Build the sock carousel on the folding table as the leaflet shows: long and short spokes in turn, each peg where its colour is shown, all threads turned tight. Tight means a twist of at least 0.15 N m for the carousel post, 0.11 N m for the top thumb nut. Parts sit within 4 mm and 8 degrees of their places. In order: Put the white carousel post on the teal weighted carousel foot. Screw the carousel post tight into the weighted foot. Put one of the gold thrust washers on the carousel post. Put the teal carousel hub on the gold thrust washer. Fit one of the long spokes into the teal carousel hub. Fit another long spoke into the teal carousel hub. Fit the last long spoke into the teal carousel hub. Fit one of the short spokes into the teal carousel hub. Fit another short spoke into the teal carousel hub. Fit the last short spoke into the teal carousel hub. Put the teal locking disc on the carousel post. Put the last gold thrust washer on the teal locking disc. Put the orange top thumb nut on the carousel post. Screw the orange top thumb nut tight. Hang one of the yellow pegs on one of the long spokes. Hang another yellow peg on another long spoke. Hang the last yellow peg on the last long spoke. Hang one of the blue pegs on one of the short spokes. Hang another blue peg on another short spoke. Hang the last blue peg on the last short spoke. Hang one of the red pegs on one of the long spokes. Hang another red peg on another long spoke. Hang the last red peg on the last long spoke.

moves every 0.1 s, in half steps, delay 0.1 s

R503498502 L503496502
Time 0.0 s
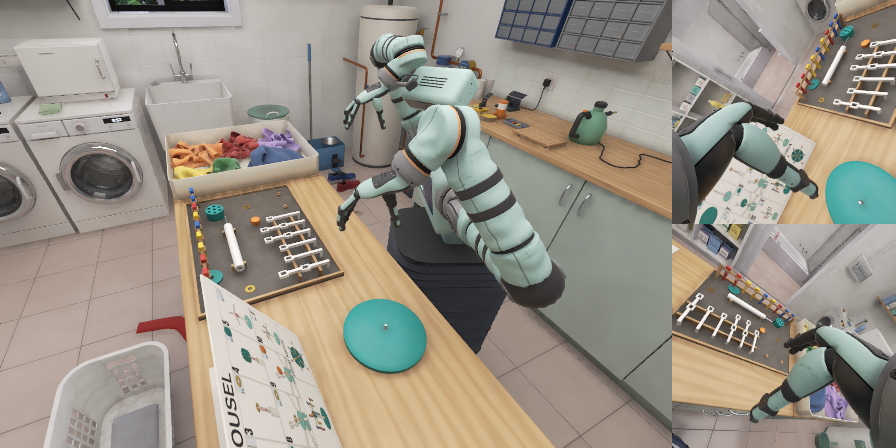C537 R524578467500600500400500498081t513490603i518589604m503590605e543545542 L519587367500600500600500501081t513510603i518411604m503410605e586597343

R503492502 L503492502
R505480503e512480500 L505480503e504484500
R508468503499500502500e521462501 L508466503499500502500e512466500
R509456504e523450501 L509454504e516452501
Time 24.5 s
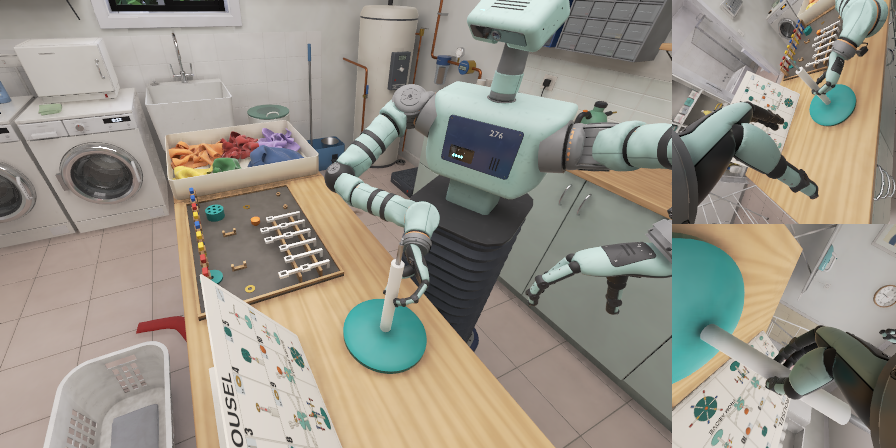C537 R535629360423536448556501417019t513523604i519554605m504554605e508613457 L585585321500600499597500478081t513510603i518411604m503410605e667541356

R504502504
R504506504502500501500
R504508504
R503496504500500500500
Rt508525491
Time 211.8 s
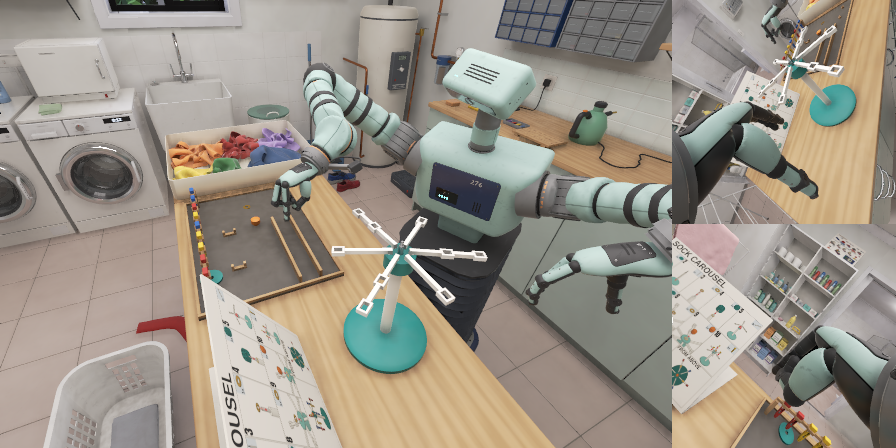C537 R477597383480589459423460450000t518537568i514540605m505537562e492555486 L585585322500600499597500478081t513510603i518411604m503410605e664567351

R428584545477546497500
R429584543477546497500
R429582543477546497500
R438574538479540498500e475560483
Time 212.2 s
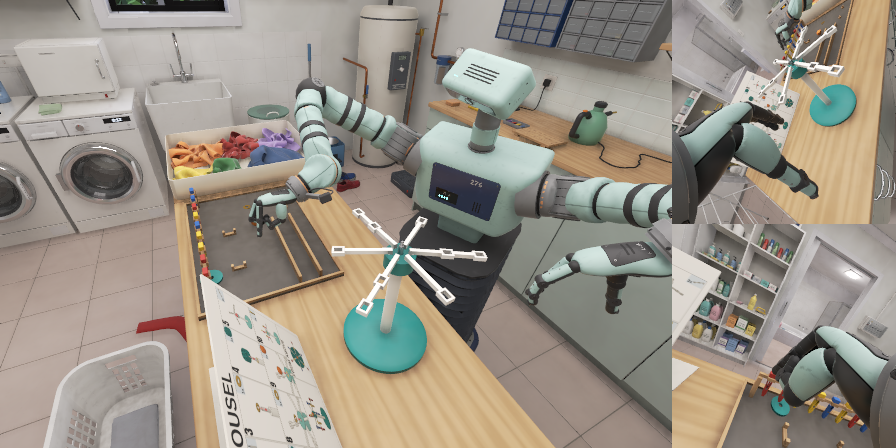C537 R460616391467582453411457487000t518537568i514540605m505537562e486565485 L584585322500600499597500478081t513510603i518411604m503410605e664567351

R445566533481536497500e470578492
R450562529483534498500e466616505 Le496498500
R449562530483532498500e470650516
R444566532483534498500e482664518
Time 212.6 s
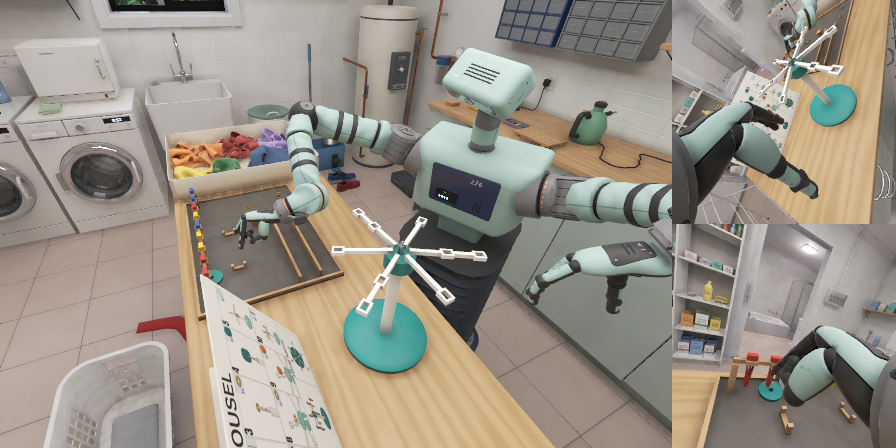C537 R447631398456576452411460519000t518537568i514540605m505537562e480582484 L585585321500600499597500478081t513510603i518411604m503410605e664567351

R437570527482534500500e498648504
R435578519482530500500e510624485
R444568505487522500500e514592476
R461552494493512501500e514564471
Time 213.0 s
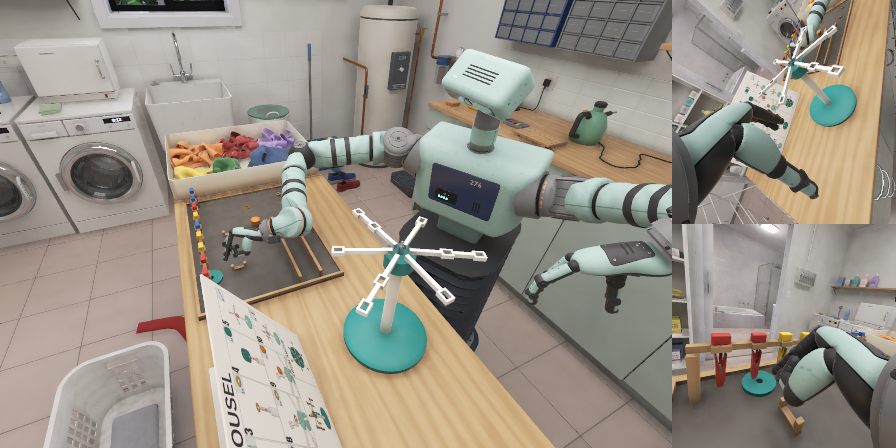C537 R432647403446571455418466546000t518537568i514540605m505537562e478613486 L584585322500600499597500478081t513510603i518411604m503410605e664567351

R479528492e510536476
R496508496
hold
R503496499500500500500
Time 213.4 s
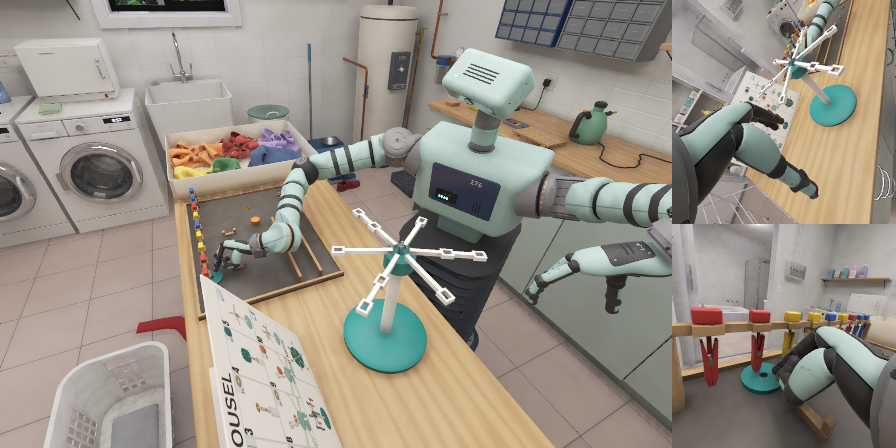C537 R426655402443570456420467551000t518537568i514540605m505537562e480622483 L584585322500600499597500478081t513510603i518411604m503410605e664567351

hold
hold
R496502496
R490512488e507524481
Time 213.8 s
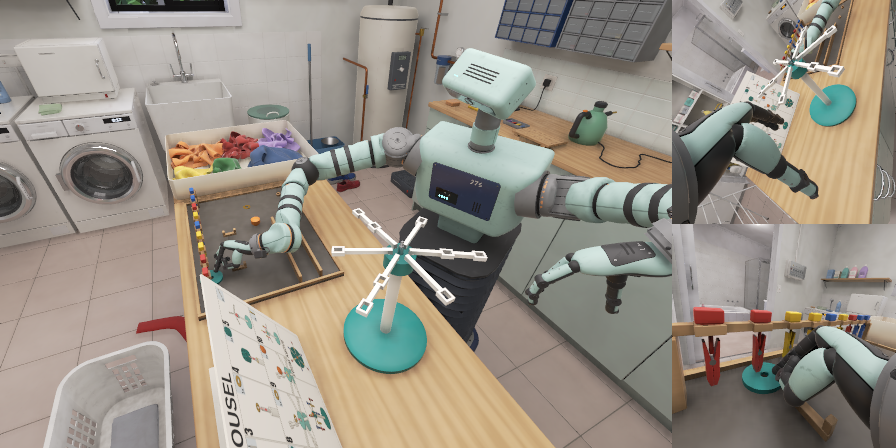C537 R426655402443570456421467551000t518537568i514540605m505537562e480622482 L584585322500600499597500478081t513510603i518411604m503410605e664567351

R488514487e510530480
R489510490e508522484
R494510495e506516487
R497510496498498499500e507516490
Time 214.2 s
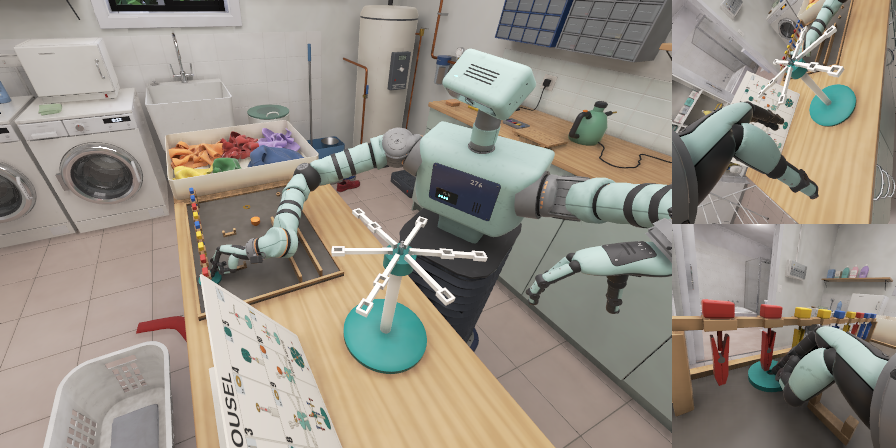C537 R424657399443569456421467551000t518537568i514540605m505537562e482627479 L585585322500600499597500478081t513510603i518411604m503410605e664567351

R510510494e510522494
R528510489e513532491
R542510488e516542490
R547508488e521544488
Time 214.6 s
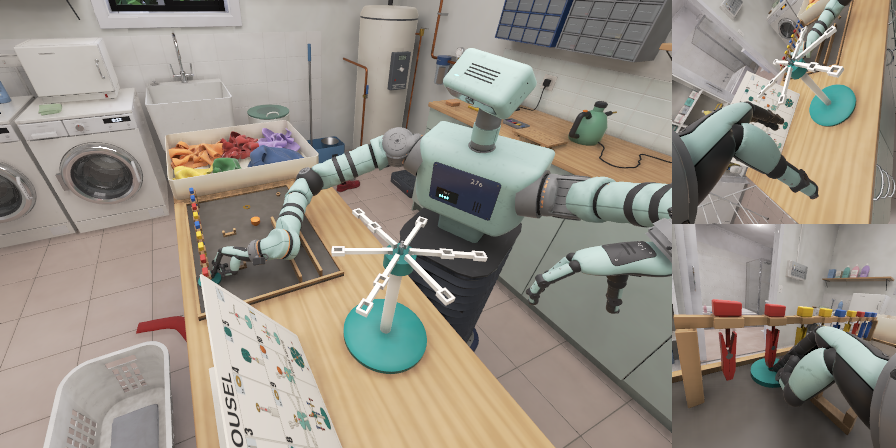C537 R428657397443569455420467551000t518537568i514546606m505537562e485633478 L585585322500600499597500478081t513510603i518411604m503410605e663567351

R547508486501500498500e523544485
R547508488i500494498e526544484
R547510488i501493498e529544483
R547510488e530544481
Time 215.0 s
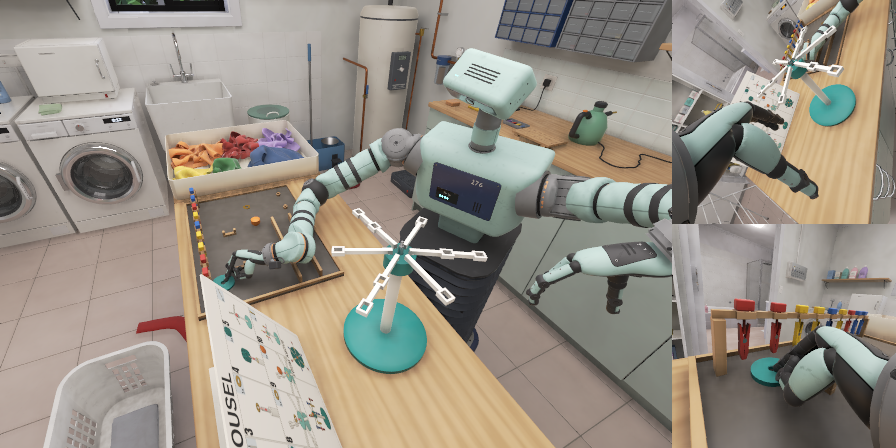C537 R437657395443569455421467551000t518537568i514545606m505537562e488640476 L585585322500600499597500478081t513510603i518411604m503410605e664567351

R544506488i501493498e532542480
R539506488i501493497e532538480
R499498502500500500500i500495498
hold
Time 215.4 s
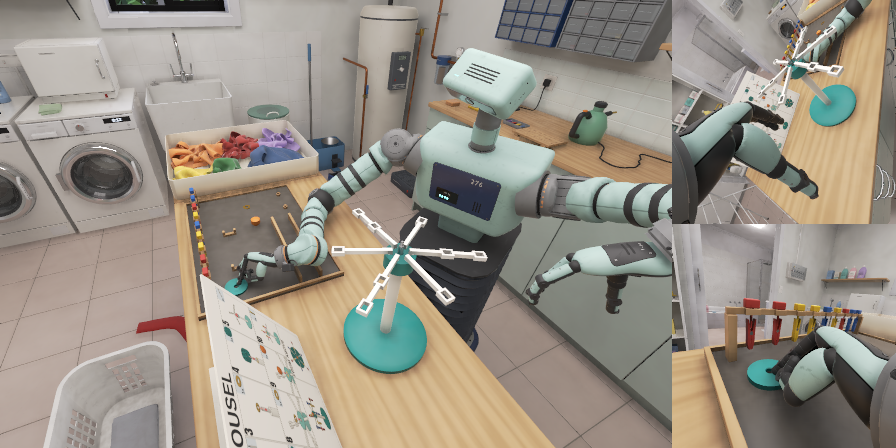C537 R443657393443569455421467551000t518537568i515539604m505537562e493646474 L585585322500600499597500478081t513510603i518411604m503410605e664567351

Ri500498499
hold
Ri499501501
R499498502i499502501
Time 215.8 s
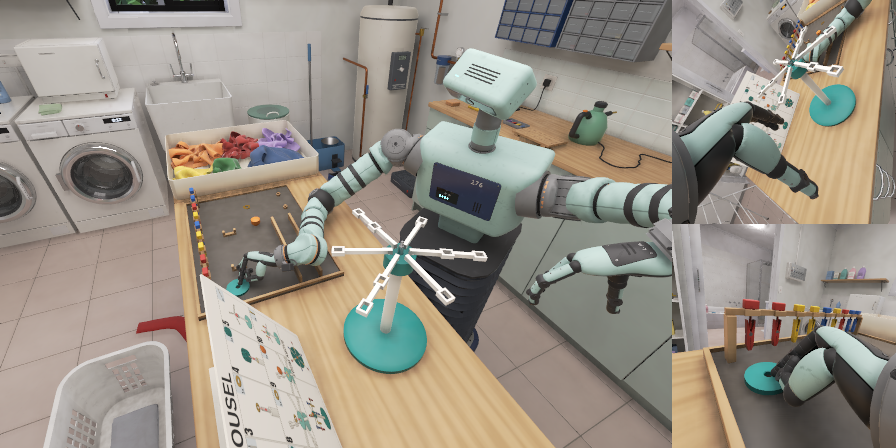C537 R443656393443569455421467551000t518537568i515536603m505537562e493646474 L585585322500600499597500478081t513510603i518411604m503410605e664567351

hold
Re491488500
hold
Ri500501500e493488501
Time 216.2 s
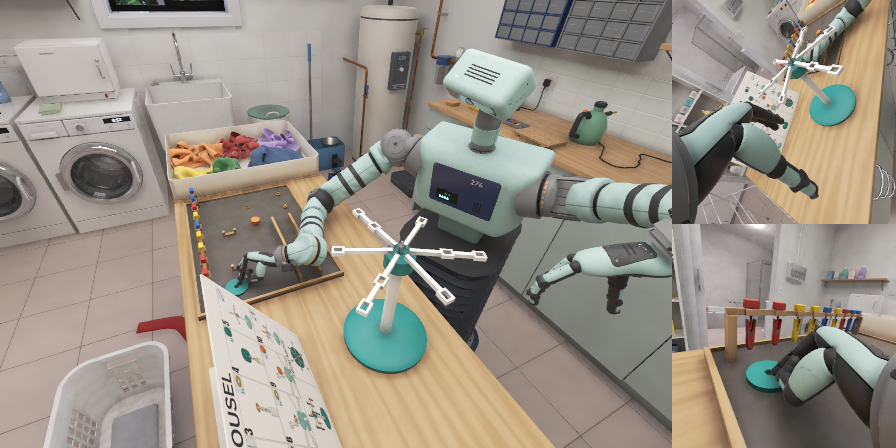C537 R443657393443569455421467551000t518537568i515538604m505537562e492645475 L585585321500600499597500478081t513510603i518411604m503410605e664567351

hold
hold
Ri499504501
hold
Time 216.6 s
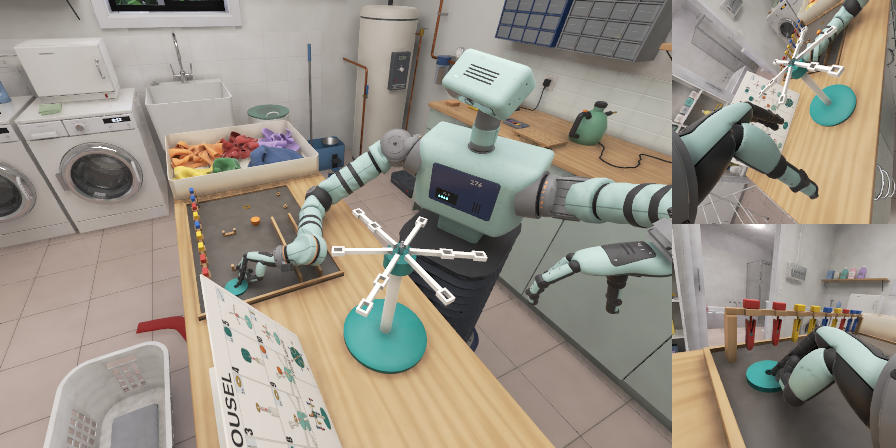C537 R443657393443569455421467551000t518537568i515537604m505537562e491644475 L585585322500600499597500478081t513510603i518411604m503410605e664567351

hold
Ri499502501
Ri499503501 L501498503
hold
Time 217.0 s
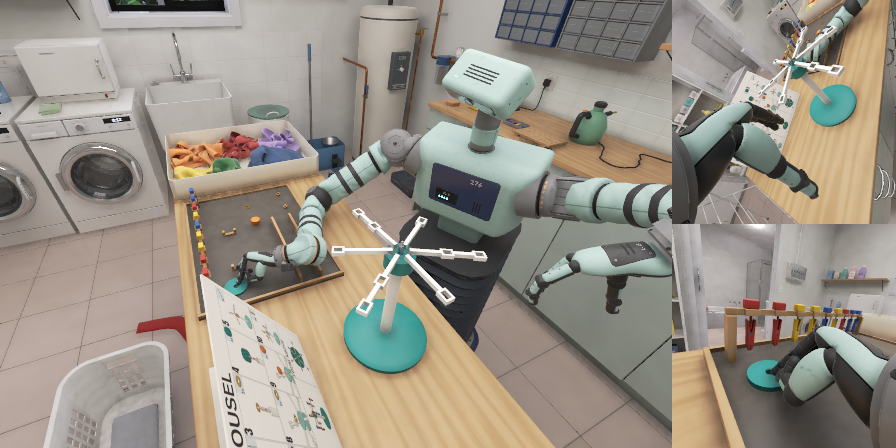C537 R443657393443569455421467551000t518537568i515539604m505537562e491644475 L584585321500600499597500478081t513510603i518411604m503410605e664567351

hold
hold
hold
hold
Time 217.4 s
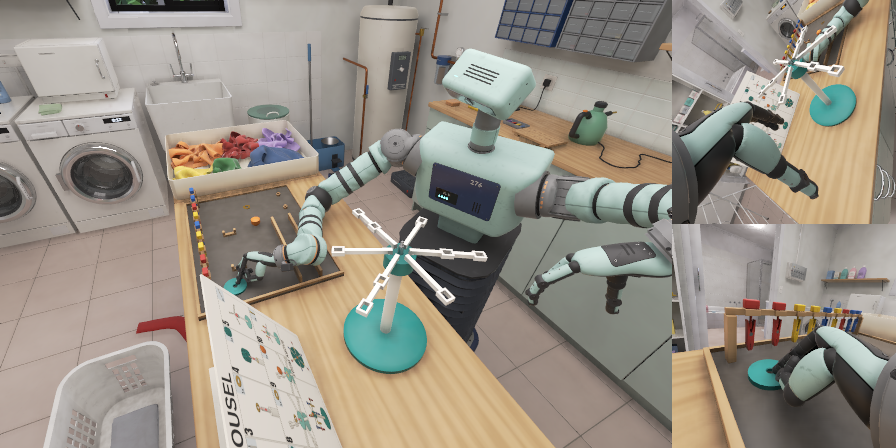C537 R443657393443569455421467551000t518537568i514541605m505537562e491644475 L584585321500600499597500478081t513510603i518411604m503410605e664567351

hold
Ri500499500
hold
hold
hold
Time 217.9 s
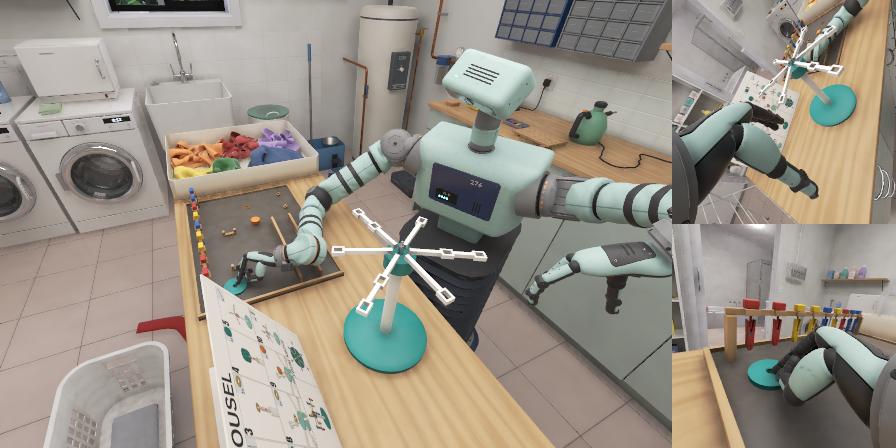C537 R443657393443569455421467551000t518537568i514541605m505537562e491644475 L584585321500600499597500478081t513510603i518411604m503410605e664567351

hold
hold
hold
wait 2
Ri500501500
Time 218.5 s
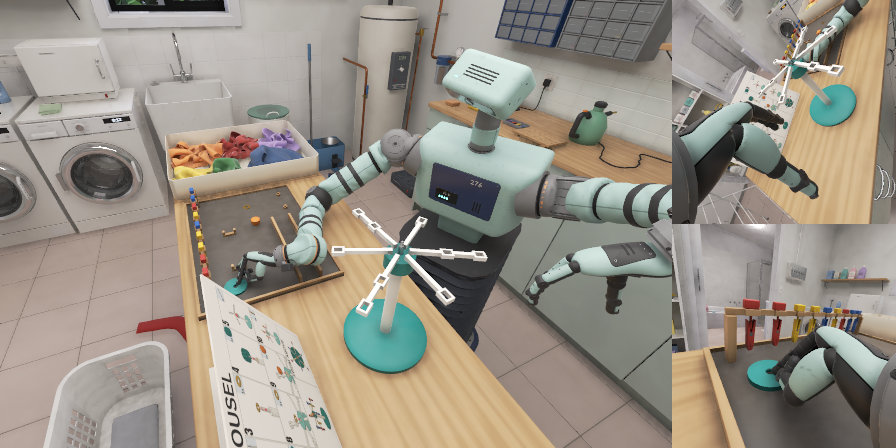C537 R443657393443569455421467551000t518537568i514540604m505537562e491644475 L585585321500600499597500478081t513510603i518411604m503410605e664567351

Rt500500509i499510503
Rt498490528i498527504
Rt496468536i497538502
Rt496457526i499536498
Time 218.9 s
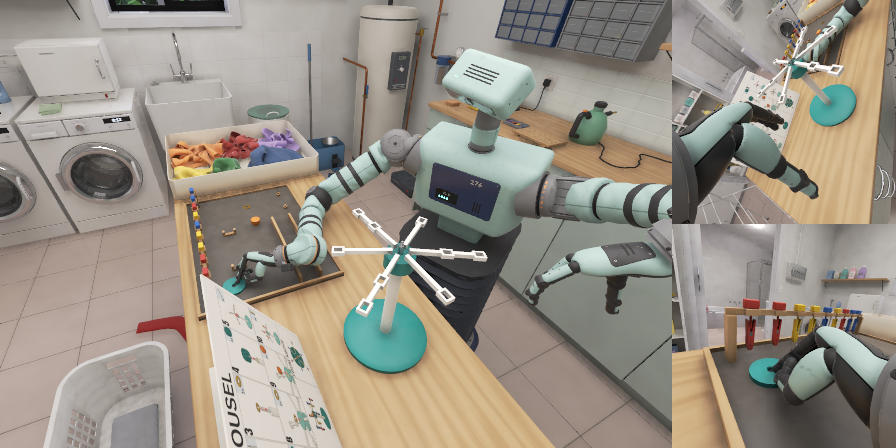C537 R443657393443569455421467551000t517536578i514549607m505537562e491644475 L584585321500600499597500478081t513510603i518411604m503410605e664567351

Rt497463510i500526496
Rt496473499i501516496
Rt493476495i501512496
Rt490477493i501508497
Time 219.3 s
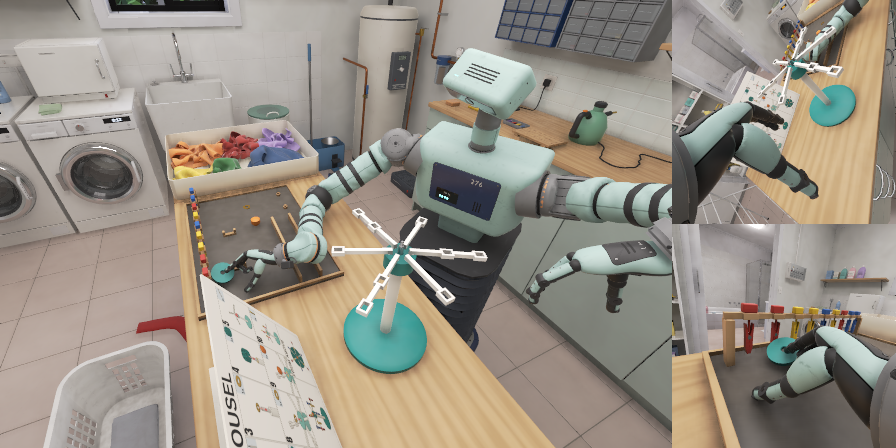C537 R443655394443568455421467552044t521504606i513585605m505537562e491644475 L585585322500600498597500478081t513510603i518411604m503410605e664567351

Rt488477492
R501506498504496497500t490492498i500501500
R498504499510490489500t490505496i500499500e498500504
R496500500515482479500t490511495
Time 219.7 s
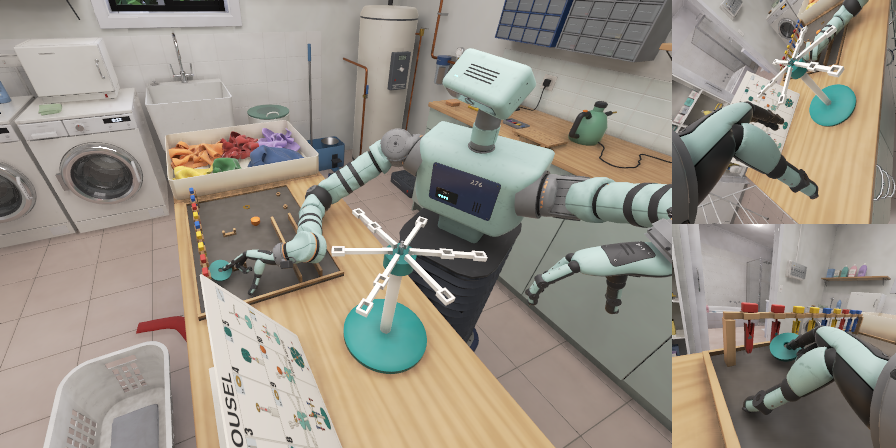C537 R443655393445570454419469550058t523492603i513590604m505537562e491643475 L585585322500600499597500478081t513510603i518411604m503410605e664567351

R490494502520472470500t490510494
R487488504522466464500t493507496i499496502
R487486504522464460500t498504503i499488503m500500499
R488484501519468462500t500508504i501483503m500500497
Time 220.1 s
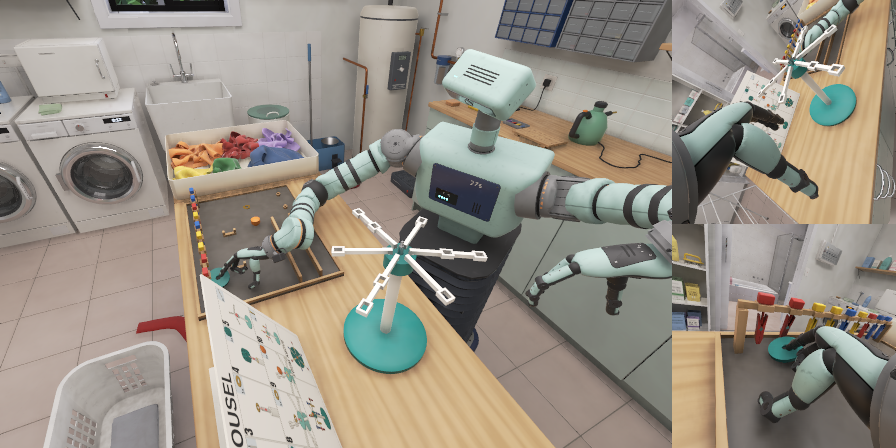C537 R442656393469585457407482531046t513503598i512587604m505537562e487638478 L584585321500600499597500478081t513510603i518411604m503410605e664567351

R493486501514474471500t501514500i501477501
R496492500510482480500t500495499i500505499m500499500
R497494501505492489500t500494494i500507493m500500502
hold
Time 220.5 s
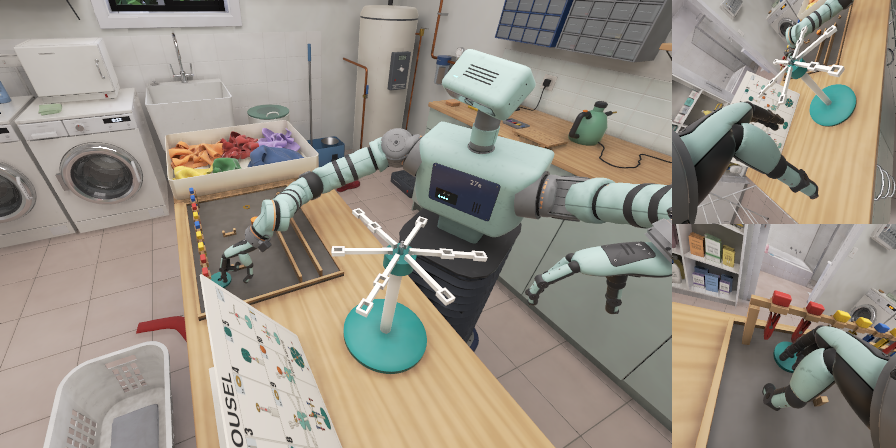C537 R440654393498594465400502510033t513509600i513573607m505536561e484631477 L584585321500600499597500478081t513510603i518411604m503410605e664567351

Ri500500493
Rt500500499i500498495
Rt500506500i500494500m500500499
Rt499500500i500499497m500500501
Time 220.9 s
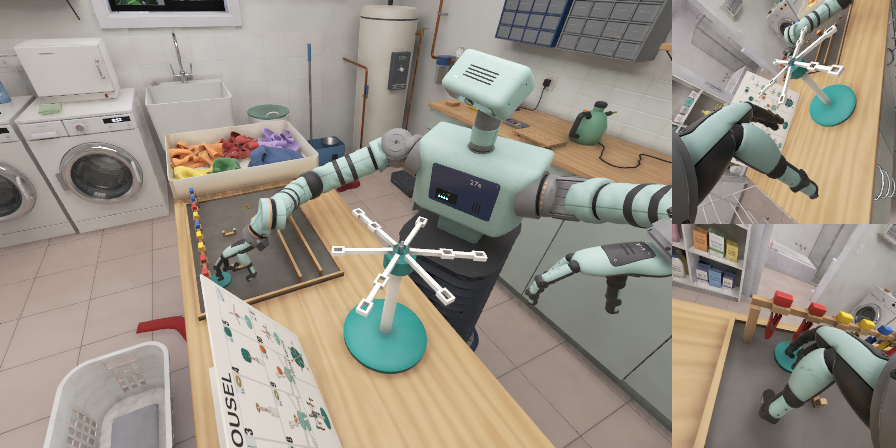C537 R440654393499594465400502509038t513505595i513575599m505537562e484631477 L584585322500600499597500478081t513510603i518411604m503410605e664567351

R502496501
R503496499t500497500m500500501
hold
hold
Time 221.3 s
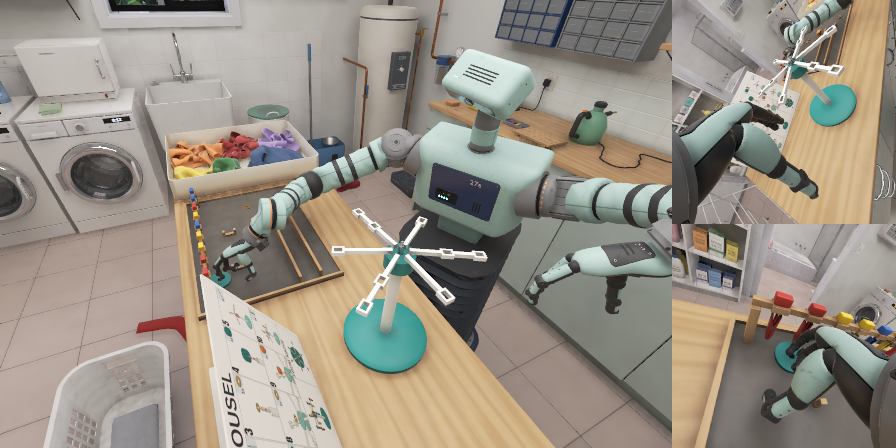C537 R441654393499594465400502510037t513506596i513574596m505537563e484631476 L584585322500600499597500478081t513510603i518411604m503410605e664567351

R501498503
Rt507503502i500504501m500500502
Rt529518502i501518501m499503517
Rt544538493i504535494m498532541
Rt540555478i507535489m498577531
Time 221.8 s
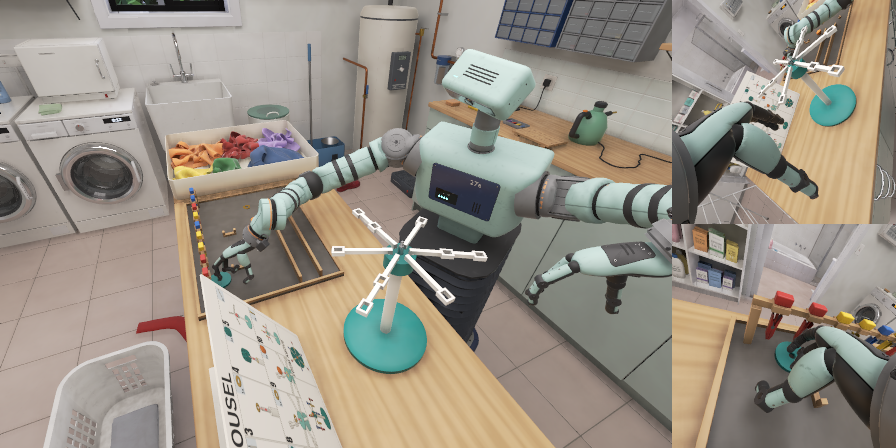C537 R440654393499594465400502510035t531514599i513585598m505537574e484631476 L584585322500600499597500478081t513510603i518411604m503410605e664567351

Rt514561467i507527485m499584507
Rt491550470i506513491m500558485
Rt489527482i503506495m501521486
Rt492510494i499497503m501501499
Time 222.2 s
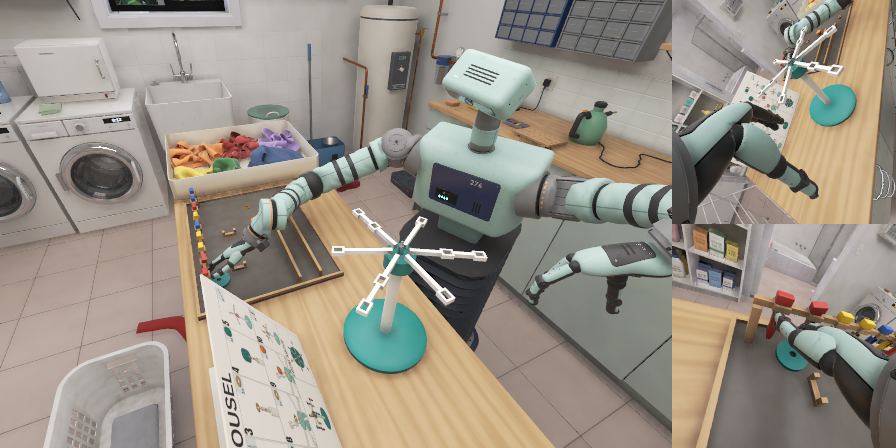C537 R441654393499594465400502509028t558579566i521618584m503621593e484631476 L585585321500600499597500478081t513510603i518411604m503410605e664567351

Rt494495505i494475518m500479511
Rt489482511i493448523m500435507
Rt480469510i495434515m501422480
Rt472462500i499447504m502441459
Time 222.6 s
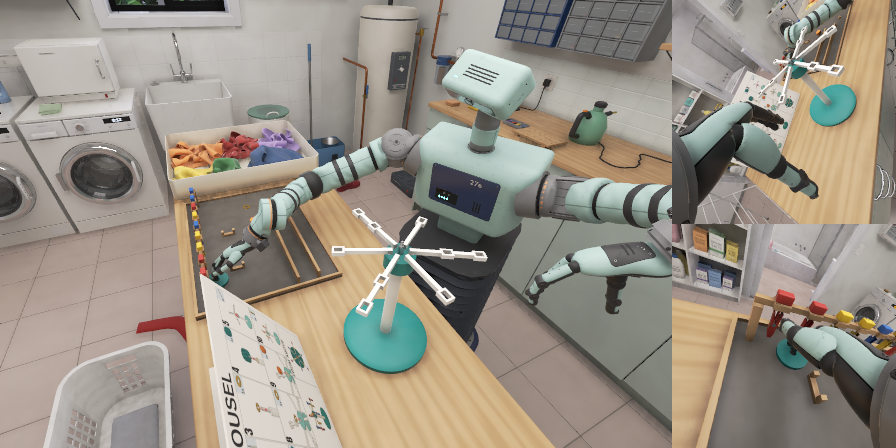C537 R440654393499594465400502510000t546573573i515583605m503577605e484631476 L584585321500600499597500478081t513510603i518411604m503410605e664567351

Rt477472495i500471498
Rt484482494i501487497
Rt493492498m500499495
Rt498498498m500500498
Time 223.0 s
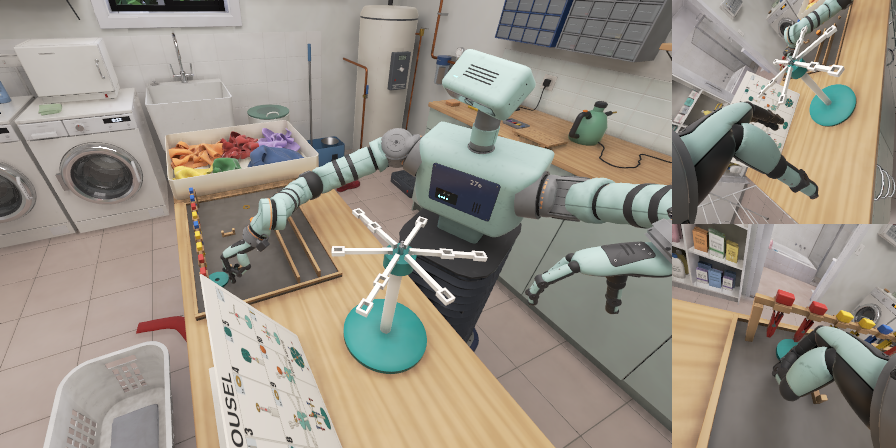C537 R441654393499594465400502510000t519538570i514541605m505537564e484631476 L584585322500600499597500478081t513510603i518411604m503410605e664567351

R499494502508490506500t499499499
R499488502518474513500t499500498i500501500
R496482503526460520500
R496478503534450526500
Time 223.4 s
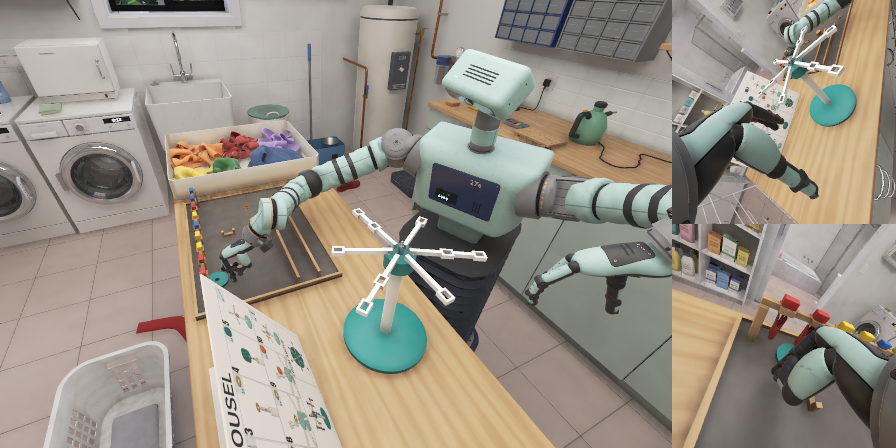C537 R440653393496596474400495496000t519537569i515539604m505537563e484630477 L584585321500600499597500478081t513510603i518411604m503410605e664567351

R496478503538444528500t499501499i500501501
R496478503539442529500
R496478504539442529500
R496478504539442529500
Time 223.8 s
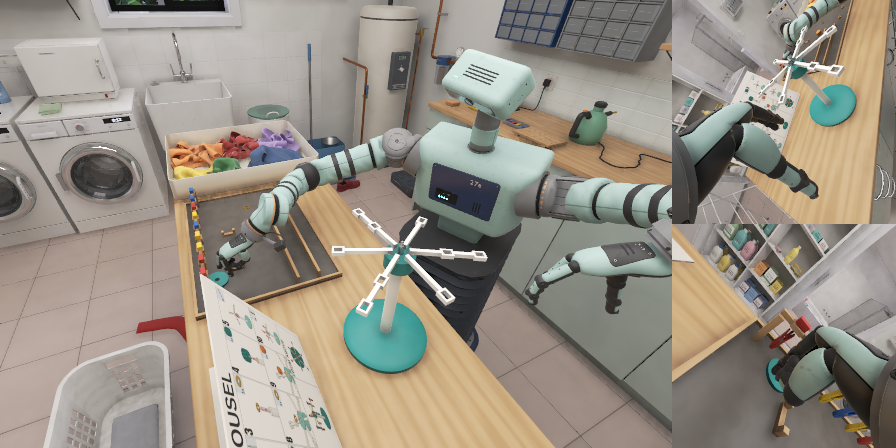C537 R438649394480598497415481452000t518537568i515539604m505537563e481625479 L584585322500600499597500478081t513510603i518411604m503410605e664567351

R493486505539442529500
R487498507538444528500
R480516508528456521500
R474534512516474513500
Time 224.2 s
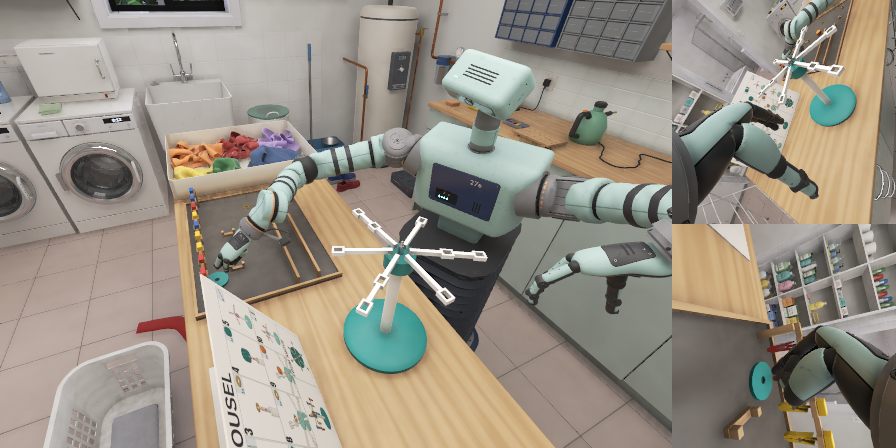C537 R435647395457590511447485417000t518537568i515540604m505537563e480620482 L584585322500600499597500478081t513510603i518411604m503410605e664567351

R479530510508488506500
R493512505
hold
hold
